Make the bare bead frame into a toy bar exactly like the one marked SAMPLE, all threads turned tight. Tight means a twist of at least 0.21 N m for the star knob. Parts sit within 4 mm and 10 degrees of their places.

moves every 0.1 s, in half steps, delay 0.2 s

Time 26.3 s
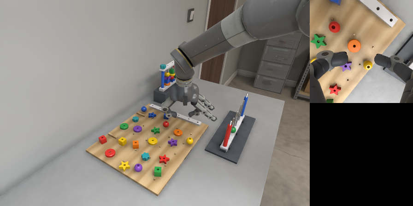C531 R531622424508598519600493493046t500464658i530625656m500534660r470623659e573507338

R496552501501510502500
R498538501
R501518502500500500500
hold
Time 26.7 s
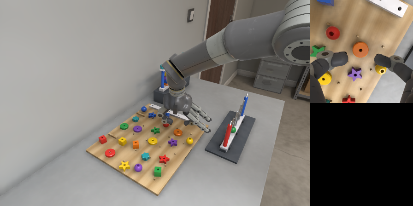C531 R528633424511598518597493475046t500464658i530625656m500534660r470623659e567517339

hold
hold
hold
R500510500
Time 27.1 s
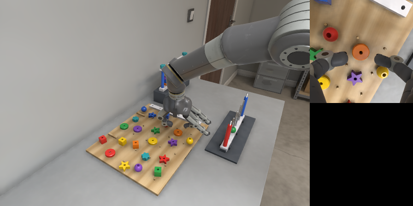C531 R528635424511598518597493475046t500464658i530625656m500534660r470623659e567519340

R500522500
R500528500
R499528498
R500524500
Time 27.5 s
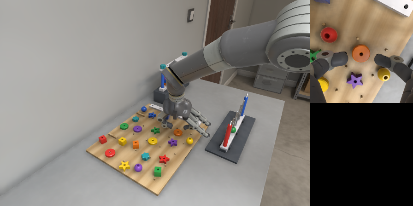C531 R528638424512598518597493475046t500464658i530625656m500534660r470623659e566520340

R500518500t500503500m500496500r500502498
R500510500t500511500m500488500
R500506500m500488500
Rt500512500m500488500
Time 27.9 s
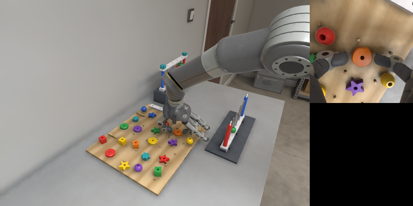C531 R528643424511598518597493475043t500465658i530625656m500531660r470622659e565523341

Rt500499499i500499501m500498499
Rt500500498i500495505m500495497r500499500
Rt500500497i500493506m500494496r500495504
Ri500493506r500494505
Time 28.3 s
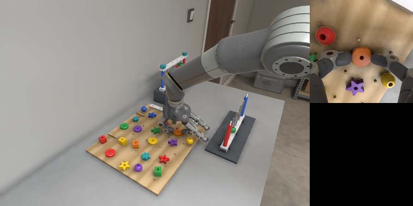C531 R528643424511598518597493475033t500471659i530624657m500527661r470622660e565523341

Rt500503499i500492506r500496503
Ri500492506m500495499r500498502
Ri500492506r500498501
Ri500492505
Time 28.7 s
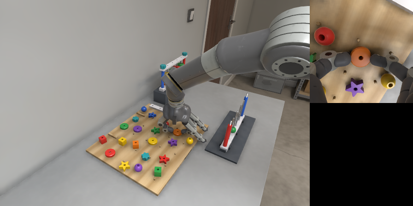C531 R528644424511598518597493475032t500470658i530615665m500525659r470613667e565524341

R500500500t500503499i500495503r500498501
R500496500i500497502r500495503
R501484502i500496502r500494504
R501468502
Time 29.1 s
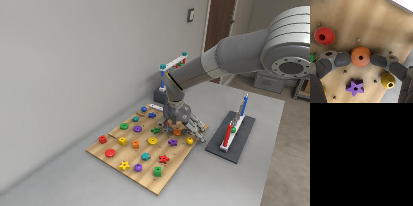C531 R528643424511598518597493475032t500470658i530607671m500525660r470610668e565524341

R510448503
R524428504t500504499i500497501
R540420509500502500500
R554420514
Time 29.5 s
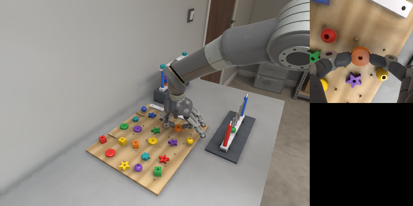C531 R530635425511598518597493475031t500470658i530602673m500524660r470605672e567519340

R562428518
R569432520499502498500
R574438521
R578444523
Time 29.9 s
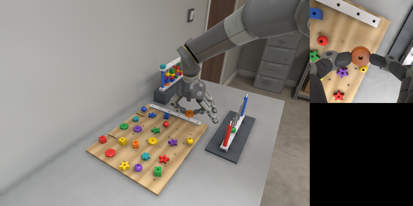C531 R542617428511598518597494475030t500471658i530600673m500525660r470605672e574505338

R581448523500504500500
R581452523
R584458523500502497500
R587462524500502497500
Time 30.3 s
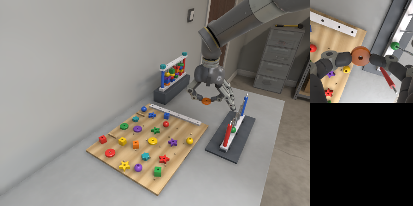C531 R560605433511598518596494472030t500471658i530600673m500525660r470605672e583493339

R590468524499502498500
R594476526
R592488527500502500500
R591502526500504500500
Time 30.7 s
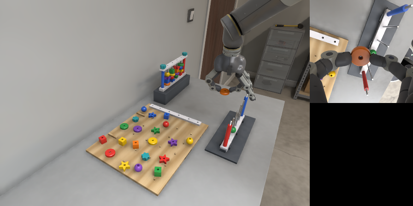C531 R579597438512598517596494472030t500471658i530600673m500525660r470605672e592485341

R586522522e525494532
R572548520e512506539
R549558515e498514537
R523554507e491518527
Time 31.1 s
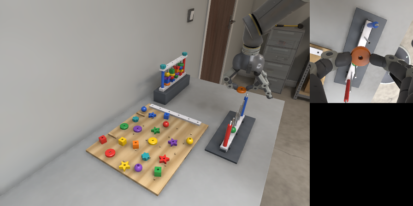C531 R599600444512598517595494470030t500471658i530600673m500525660r470605672e599482346

R507536499502502499500e489514516
R502514499
hold
R500500500
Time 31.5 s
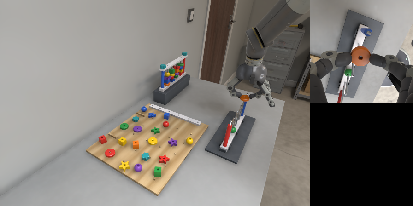C531 R604610445512598517595493469030t500471658i530600673m500525660r470605672e598485353

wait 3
R499502498
R500504497
R500506497
R500506500
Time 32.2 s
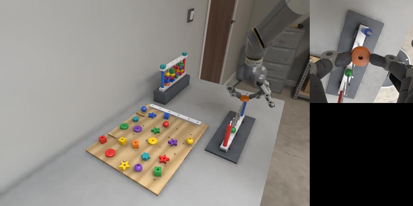C531 R604610445512598517595493469030t500471658i530600673m500525660r470605672e598485353

R501506502
R500506500
R500508500
R500508500
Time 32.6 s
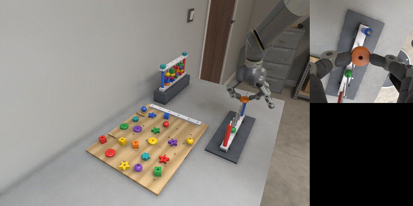C531 R604612445513598517595493469030t500471658i530600673m500525660r470605672e597486353

R500508500
R500508500
R500506500
hold
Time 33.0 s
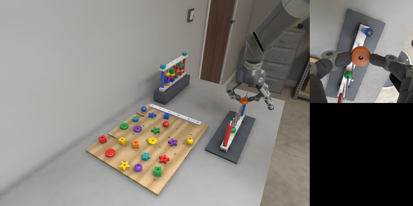C531 R604613445513598517595493469030t500471658i530600673m500525660r470605672e597486354

hold
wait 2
R500516500
R500534500
R500548500
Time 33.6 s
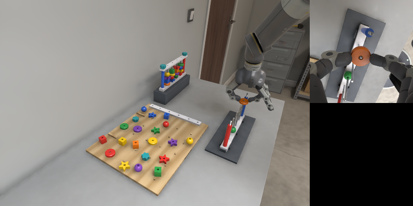C531 R604614445512598517595493469030t500471658i530600673m500525660r470605672e596487354

R500554500
R500556500
R500556500
R500546500
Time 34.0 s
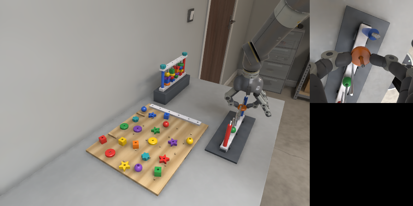C531 R604624445513598517595493469030t500471658i530600673m500525660r470605672e594491359

R500534500t500502499
R500520500t500501500m500499500
R500508500t500499500m500501500
Rt500497500m500502500
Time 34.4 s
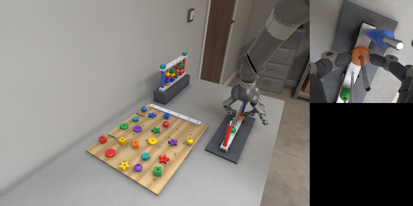C531 R604634445513598517595493469030t500471658i530600673m500525660r470605672e591497364

Rt500496500m500504500
Rt500494500i500512493m500508500r500510494
Ri500515491r500513491
Ri500515490r500512491
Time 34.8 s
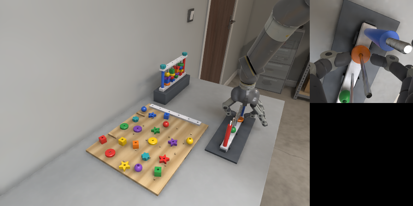C531 R604635445513598517595493469034t500469658i530600673m500527660r470605672e591497364

Ri500512491r500510492
R500496500t500499500i500510493r500508493
R500478500i500507495
R499454498r500503497
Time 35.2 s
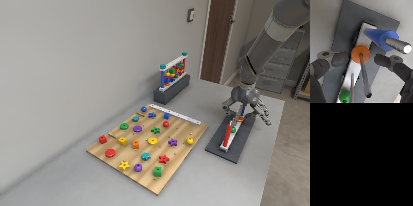C531 R604635445512598517595493469045t500465658i530617663m500533660r470619662e591497364

R499430498i500501499
R497414500
R484412499
R466426496499494498500i500503497
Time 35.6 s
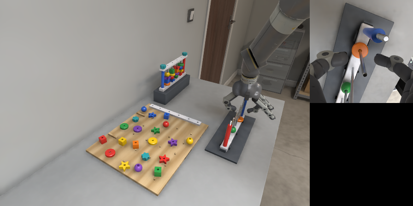C531 R603626445512598518595494469045t500465658i530624658m500533660r470624657e593492359

R447454493499482498500
R434480493499470498500
R431496493499464498500
R433500491500464500500
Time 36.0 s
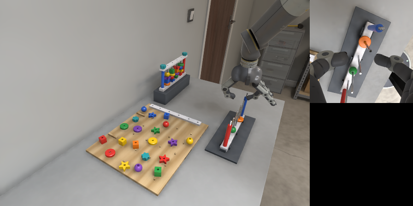C531 R596610444511598518597493475045t500465658i530622659m500533660r470624657e596486351

R435500492500464500500
R438502492500464500500
R441504493500466500500
R444504493500466500500
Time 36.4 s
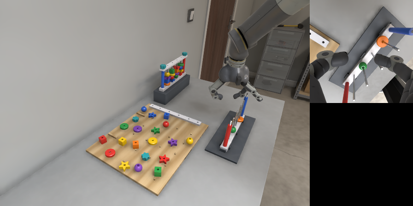C531 R581610442507598520600492503045t500465658i530622659m500533660r470624657e595486349

R444504493500464500500
R445506494500464500500
R447506493500464500500
R445506492500464500500
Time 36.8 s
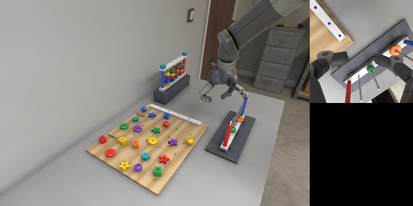C531 R568610441502598522595491530045t500465658i530622659m500533660r470624657e595486350

R447506493501466502500
R448506495501466502500
R449508494500464500500
R449508494500464500500
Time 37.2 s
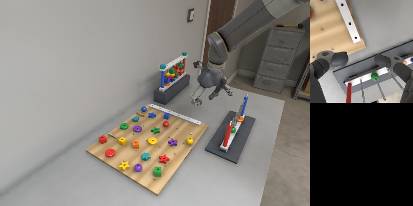C531 R556612439496598522583491555045t500465658i530622659m500533660r470624657e594487352

R449508494500466500500
R449506494501466502500
R449508494501464502500
R449508494500464500500
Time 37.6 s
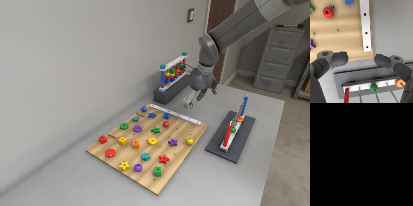C531 R544614438491598520565490576045t500465658i530622659m500533660r470624657e593490355

R449508494500466500500
R449510494501464502500
R449510494501464502500
R451510495501466502500
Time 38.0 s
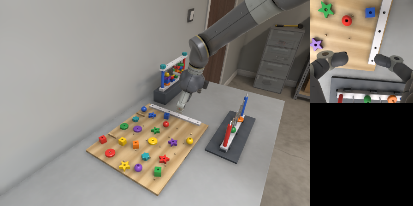C531 R533616436486598517542490590045t500465658i530622659m500533660r470624657e592493359

R449512494501466502500
R448512495501464502500
R447514493500464500500
R447514493500466500500
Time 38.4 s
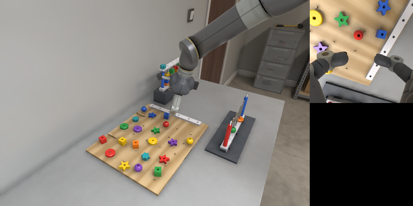C531 R521618435482597514515489598045t500465658i530622659m500533660r470624657e590498363

R447514493501466502500
R447514493501464502500
R445516494501464502500
R441520493501466502500
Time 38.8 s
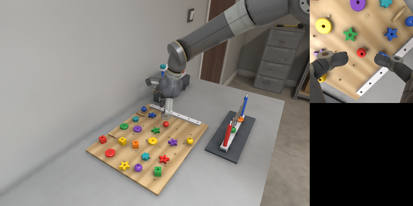C531 R509621433479597509488489599045t500465658i530622659m500533660r470624657e587505368

R441522493501466502500
R441524493501464502500
R439528494501464502500
R442534494501468502500
